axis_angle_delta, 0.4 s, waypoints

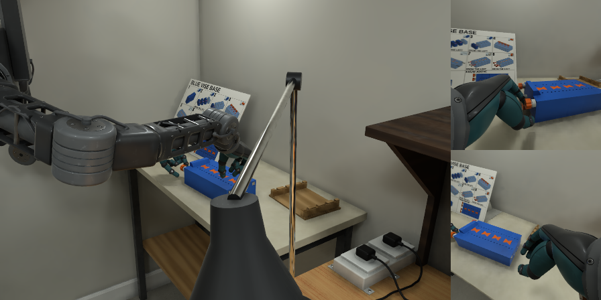R 609 -184 144, -14 35 -93, 93 36 0, 20, tips 15 29 124, 24 64 125, 6 64 125, -10 40 66. L 534 109 42, 47 -49 -73, -87 -39 -29, 16, tips 15 -26 125, 15 -69 126, 6 -44 74, -10 -41 66. Base. Camera 271 -1178 595, 29 89 -34, 95 -31 0

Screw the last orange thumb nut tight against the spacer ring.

right position: 0.0 0.0 0.0; gripper: 2.1; thumb: 0.0 0.0 0.0; index: 0.0 0.0 0.0; middle: 0.0 0.1 0.0; ring: 0.0 0.0 -0.1
left position: -0.2 -0.1 1.5; rotation: -0.07 -0.99 -0.13 0.1; gripper: 1.4; thumb: 0.0 0.0 0.0; index: 0.0 0.3 0.0; middle: 0.0 0.1 0.0; ring: 0.0 0.0 0.0
base: 0.0 0.0 0.0
